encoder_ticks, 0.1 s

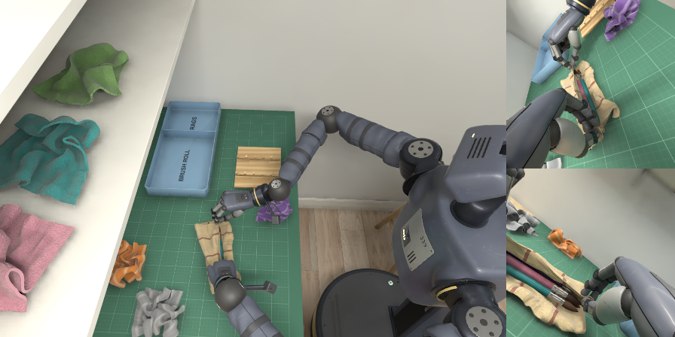R joints 72 49 -93 107 -2 -46 89, 647 -156 822, 55 12 -83, 81 17 56, 0, tips 16 42 123, 23 55 125, 6 55 124, -10 42 58, -22 41 52. L joints 80 32 -83 81 96 -55 -37, 606 59 825, 12 2 -99, -20 98 0, 0, tips 16 -42 122, 23 -57 124, 7 -58 124, -10 -43 56, -22 -42 51. Torso joints 568. Base. Camera 513 447 1840, 3 -63 -78, -100 -4 0
2866,2609,991,3261,2024,1527,3065,0,16,42,123,23,55,125,6,55,124,-10,42,58,-22,41,52,2960,2408,1103,2972,3143,1417,1632,0,16,-42,122,23,-57,124,7,-58,124,-10,-43,56,-22,-42,51,568,0,0,2048

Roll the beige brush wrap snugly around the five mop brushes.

2856,2611,994,3268,2006,1521,3073,0,15,43,122,23,54,125,6,54,124,-11,42,58,-21,41,52,2957,2411,1103,2978,3142,1418,1630,0,16,-45,121,23,-56,124,6,-57,123,-11,-44,55,-21,-42,52,568,0,0,2048
